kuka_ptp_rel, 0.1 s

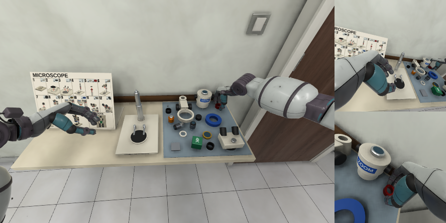R joints 100 50 -84 76 61 -44 31, 911 -371 764, 0 0 -100, 100 7 0, 38, tips 21 28 153, 34 87 154, 9 86 154. L joints 33 33 15 133 61 -81 48, 594 253 960, 11 -70 -70, -99 -15 0, 32, tips 21 -32 153, 33 -84 155, 9 -84 154. Torso joints 396. Base. Head -3 43. Camera 232 -4 1352, 73 -4 -68, -5 -100 0

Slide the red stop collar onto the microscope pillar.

R: GRIP(34.6)
R: SET_thumb({thumb_x 0.0, thumb_y -2.3, thumb_z 0.1})
R: SET_index({index_x 0.0, index_y 4.1, index_z 0.1})
R: SET_middle({middle_x 1.0, middle_y 3.8, middle_z 0.1})
L: GRIP(32.1)
